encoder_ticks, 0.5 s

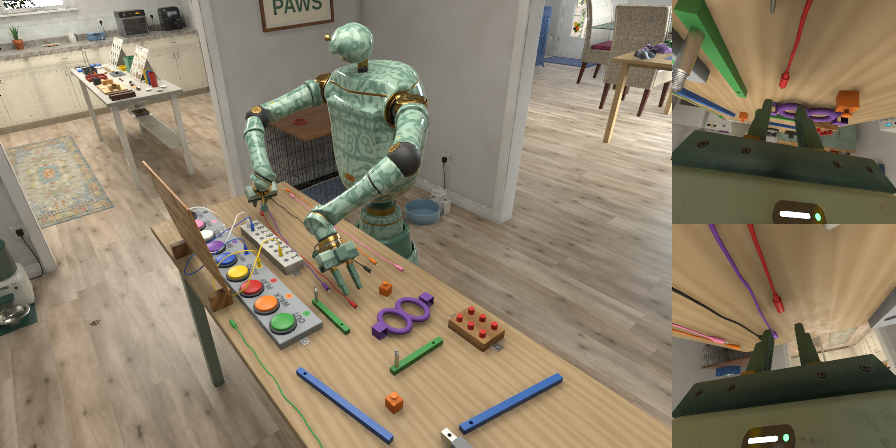R joints 89 10 -114 77 128 -130 38, 465 -167 55, -12 -63 -77, 98 -18 -1, 30. L joints 93 48 -122 84 88 -104 -10, 504 482 56, 2 71 -71, -100 4 2, 33. Torso joints 322. Base. Camera 1063 1287 836, -47 -73 -50, -82 57 -6
3064,2158,752,2928,3503,573,2475,30,3110,2589,665,3007,3054,859,1929,33,322,0,0,2048

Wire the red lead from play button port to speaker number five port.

3060,2157,761,2923,3493,581,2469,30,3110,2589,665,3006,3054,859,1929,33,322,0,0,2048
